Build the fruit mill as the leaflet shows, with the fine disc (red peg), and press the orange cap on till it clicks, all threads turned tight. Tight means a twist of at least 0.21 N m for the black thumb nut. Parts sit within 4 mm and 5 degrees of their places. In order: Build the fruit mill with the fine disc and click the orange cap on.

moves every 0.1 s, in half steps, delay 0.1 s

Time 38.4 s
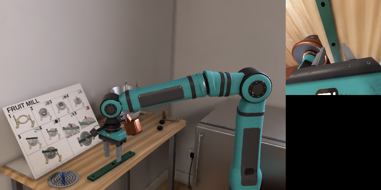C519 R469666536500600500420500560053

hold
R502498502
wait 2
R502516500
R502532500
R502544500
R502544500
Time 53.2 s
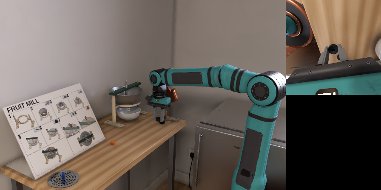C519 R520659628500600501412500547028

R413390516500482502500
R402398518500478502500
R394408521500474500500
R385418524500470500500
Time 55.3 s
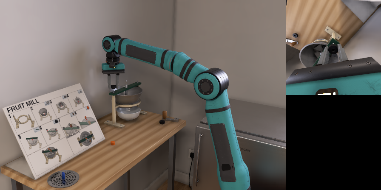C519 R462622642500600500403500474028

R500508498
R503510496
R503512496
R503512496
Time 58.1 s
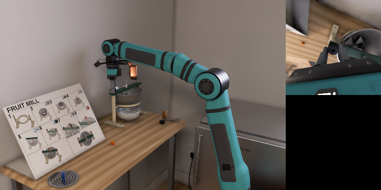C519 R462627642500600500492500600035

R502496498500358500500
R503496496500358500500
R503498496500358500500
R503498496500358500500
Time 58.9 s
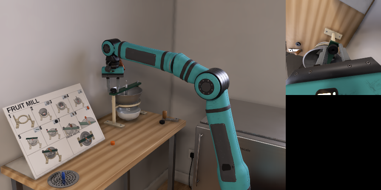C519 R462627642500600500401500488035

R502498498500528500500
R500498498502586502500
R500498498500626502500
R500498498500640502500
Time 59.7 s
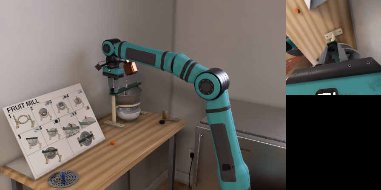C519 R462627642500600500432500573028

R500498498502560500500
R500498498502550500500
R500498498502548500500
R500498498502552500500
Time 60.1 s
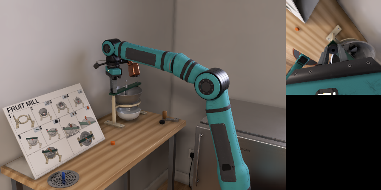C519 R462627642500600500463500593028

R500498498502578500500
R500498498502600500500
R500498498502586500500
R500498498502542500510
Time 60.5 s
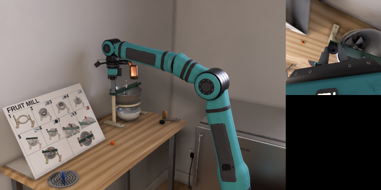C519 R462627642500600500508500600028

R500498498502472500507
R500498498502414500500
R502496498500376500500
R502496498500362500500
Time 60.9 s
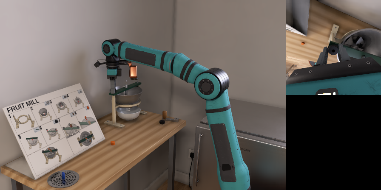C519 R462627642500600500492500600035

R502496498500358500500
R502496498500356500500
R503496496500356500500
R503496496500356500500
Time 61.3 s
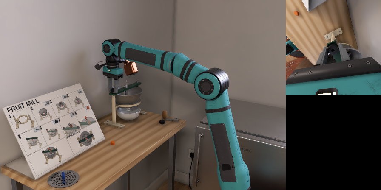C519 R462627642500600500422500563035

R500498498502358500500
R502498498502366502500
R502498498500404502500
R503496496500454500487
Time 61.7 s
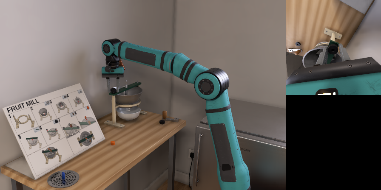C519 R462627642500600500401500488035

R502496498500528500500
R500496498500586500500
R500496498500626500500
R500496498500640500500
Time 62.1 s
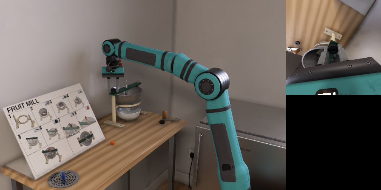C519 R462627642500600500400500502029

R500496498502644500490
R500496498500644500500
R500496498500644500500
R500496498500644500500
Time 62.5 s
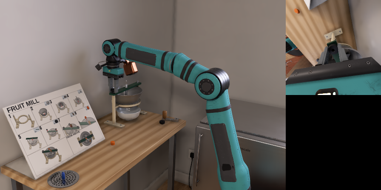C519 R462627642500600500433500574029

R500496498500644500500
R500496498500636500500
R500496498500598500500
R500496498500554500500
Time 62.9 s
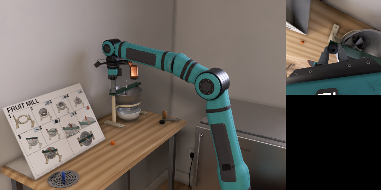C519 R462627642500600500507500600029

hold
hold
hold
hold
R502496498
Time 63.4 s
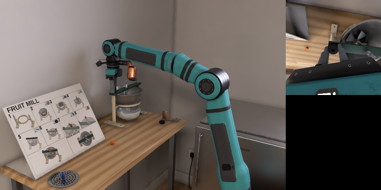C519 R462627642500600500521500598029

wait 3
R500496498500454500510
R500496498500410500507
R500496498500372500500
R500496498500360500500
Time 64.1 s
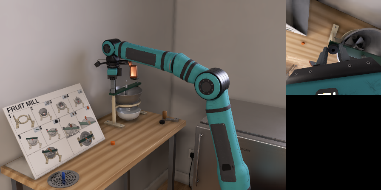C519 R462627642500600500492500600036

R500496498500358500500
R500498498502356500500
R502498498502356500500
R503498496502356500500
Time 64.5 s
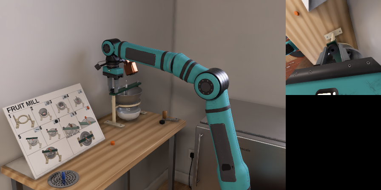C519 R462627642500600500422500563036

R503496496500358500500
R503496496500366500500
R502496498500404500500
R502498498500454500487
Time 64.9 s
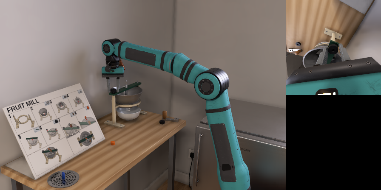C519 R462627642500600500401500488036

R503498496500528502500
R503498496500586502500
R503498496500626502500
R503498496500640500500
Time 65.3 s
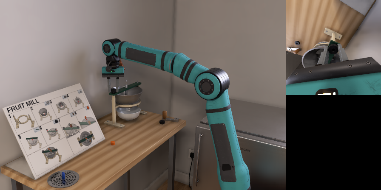C519 R462627642500600500400500502029

R503498496500642500500
R501498496500642500490
R500498498500642500500
R500498498500644500500
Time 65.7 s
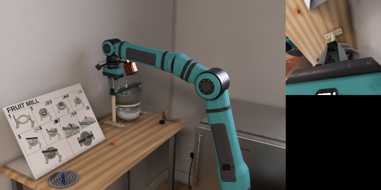C519 R462627642500600500433500574029

R500498498500644500500
R500498498500636500500
R500496498500596500500
R500496498500546500510
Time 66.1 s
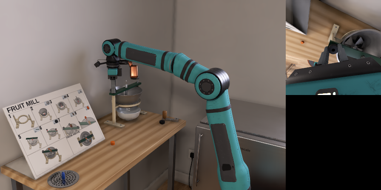C519 R462627642500600500507500600029

R500496498500472500507
R500498498500414500500
R502498498500374500500
R502498498500360500500
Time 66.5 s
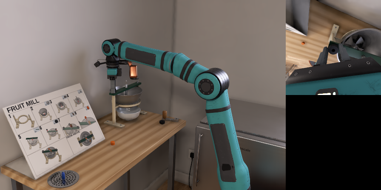C519 R462627642500600500492500600036

R502496498502358500500
R503496496502358500500
R503496496502358500500
R503496496500358500500
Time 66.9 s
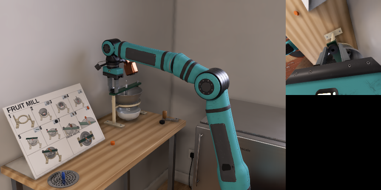C519 R462627642500600500422500563036

R502498498500358500500
R502498498500364500500
R502498498500402500500
R503496496500454500486
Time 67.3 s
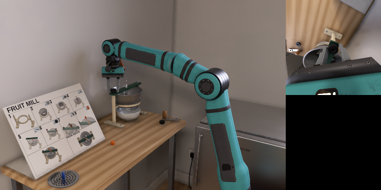C519 R462627642500600500401500488036

R503496496500528502500
R502496498500586502500
R502496498502626502500
R502496498500640500500
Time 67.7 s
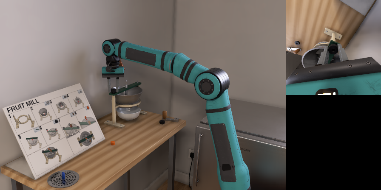C519 R462627642500600500400500502029

R502496498500644500490
R501496496500642500500
R500496498500642500500
R500496498500642500500
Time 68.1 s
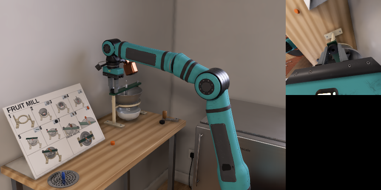C519 R462627642500600500433500575029

R500496498500642500500
R500496498500636500500
R500496498500598500500
R500496498502546500510
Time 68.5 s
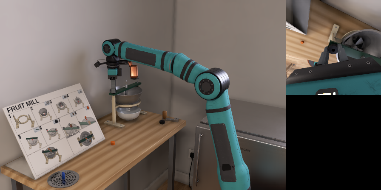C519 R462627642500600500507500600029

R500496498502472500507
R500496498500414500500
R502496498500376500500
R502496498500360500500
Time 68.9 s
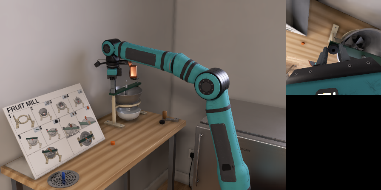C519 R462627642500600500492500600036

R502498498500358500500
R503498496500356500500
R503498496500358500500
R503496496500358500500
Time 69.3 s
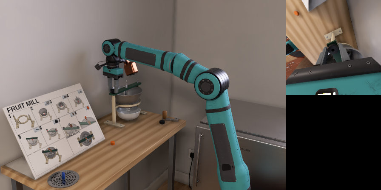C519 R462627642500600500422500563036

R503496496502358500500
R502496498502364500500
R502498498500402500500
R502498498500454500486
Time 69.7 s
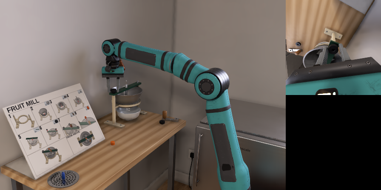C519 R462627642500600500401500488036

R500498498500528502500
R502498498500586502500
R502498498500626502500
R502496498500640500500
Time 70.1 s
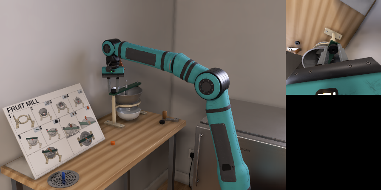C519 R462627642500600500400500502029

R502496498500642500490
R500496498500642500500
R500496498500642500500
R500496498500644500500
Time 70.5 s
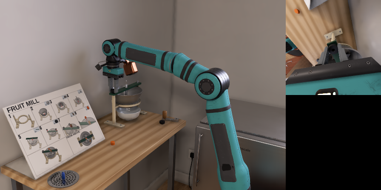C519 R462627642500600500433500574029

R500496498500644500500
R500496498502636500500
R500496498502596500500
R500496498500552500500
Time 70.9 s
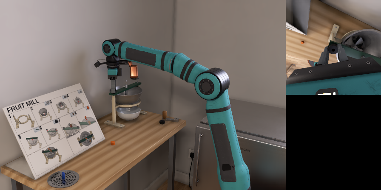C519 R462627642500600500507500600029

hold
hold
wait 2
R502498498500500500500
hold
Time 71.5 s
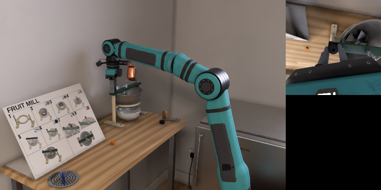C519 R462627642500600500522500598029

hold
hold
R502496498500500500500
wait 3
R502496498500458500510
R500496498500416500507
R500496498500378500500
R500498498500364500500
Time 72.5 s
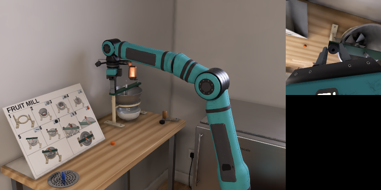C519 R462627642500600500504500600036

R503498496500360500500
R503496496500358500500
R503496496500358500500
R502496498502356500500
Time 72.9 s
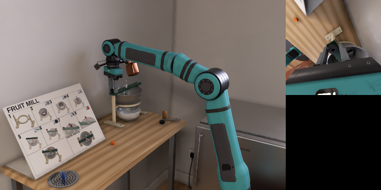C519 R462627642500600500432500573036

R502498498502356500500
R502498498500360502500
R503496496500394500500
R503496496500442500487
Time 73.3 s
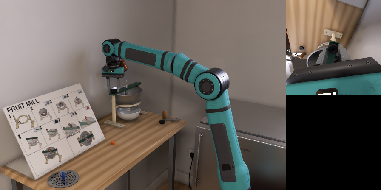C519 R462627642500600500400500500036

R503496496502514500500
R503498496500576502500
R503498496500620502500
R503498496500640502500
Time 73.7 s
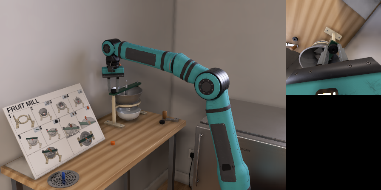C519 R462627642500600500401500489028

R503496496500646500490
R503496496500646500500
R503496496500644500500
R502496498500644500500
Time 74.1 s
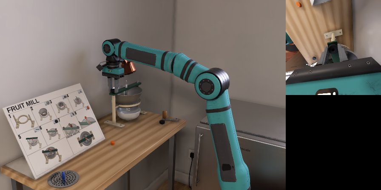C519 R462627642500600500423500564028

R502496498500642500500
R502496498500640500500
R502496498500606500500
R502496498500558500510
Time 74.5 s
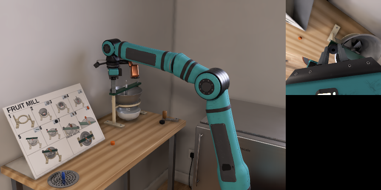C519 R462627642500600500494500600028

R502496498500486500507
R501498496500424500500
R501498496500380500500
R501498496500362500500
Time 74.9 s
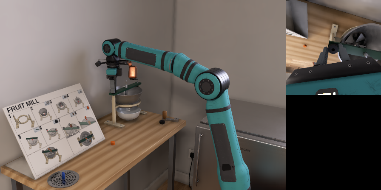C519 R462627642500600500505500600035

R502496498500358500500
R502496498500358500500
R502498498502358500500
R503498496502358500500
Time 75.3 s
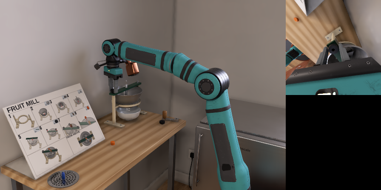C519 R462627642500600500432501573035

R503498496502356500500
R503496496500360500500
R502496498500394500500
R502496498500442500487
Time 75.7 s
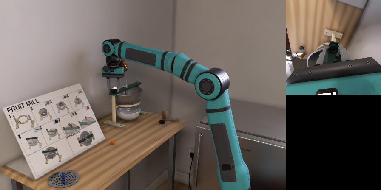C519 R462627642500600500400500500035

R502498498500514502500
R502498498500576502500
R502498498500620502500
R502496498500638500500
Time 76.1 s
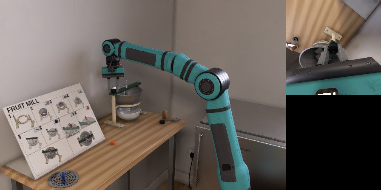C519 R462627642500600500401500489029

R502496498500644500490
R502496498500642500500
R502496498500642500500
R502496498500642500500
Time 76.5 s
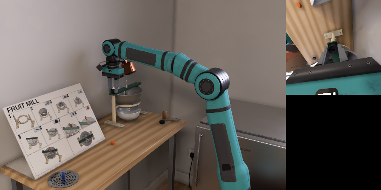C519 R462627642500600500423500564028

R502496498500644500500
R502496498500640500500
R502496498500606500500
R502496498500558500510
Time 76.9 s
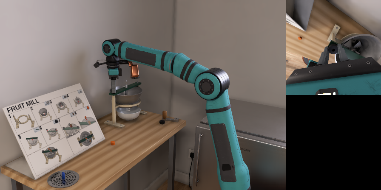C519 R462627642500600500494500600028

R502496498500486500507
R502496498500424500500
R503498496500380500500
R503498496500362500500
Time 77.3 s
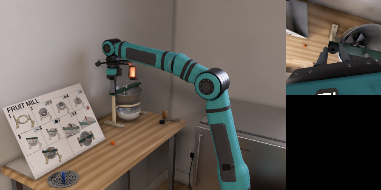C519 R462627642500600500505500600035

R503498496502358500500
R501496496502358500500
R500496498502358500500
R500496498500358500500
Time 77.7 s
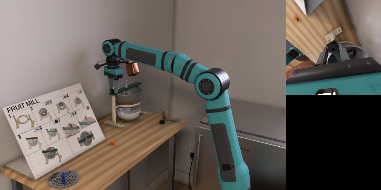C519 R462627642500600500432500573035

R502498498500358500500
R503498496500360500500
R503498496500394500500
R503496496500442500487
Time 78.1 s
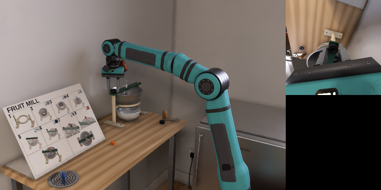C519 R462627642500600500400500501035

R502496498500514500500
R502496498502576502500
R502496498502620502500
R502496498502638500500
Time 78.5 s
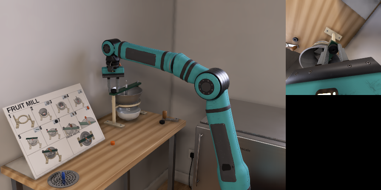C519 R462627642500600500401500490029

R502496498500642500490
R502496498500642500500
R502496498500642500500
R502496498500642500500
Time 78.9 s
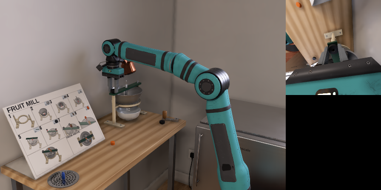C519 R462627642500600500423500564029

R502496498500642500500
R502496498500640500500
R502496498500606500500
R502496498500562500500
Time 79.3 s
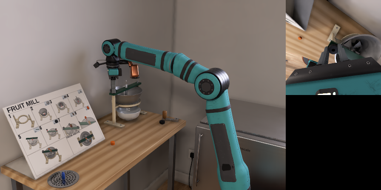C519 R462627642500600500494500600029

hold
hold
hold
hold
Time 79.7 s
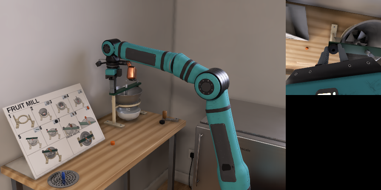C519 R462627642500600500521500598029

R505496497500454500510
R505496497500410500507
R505496497500372500500
R500496498500360500500
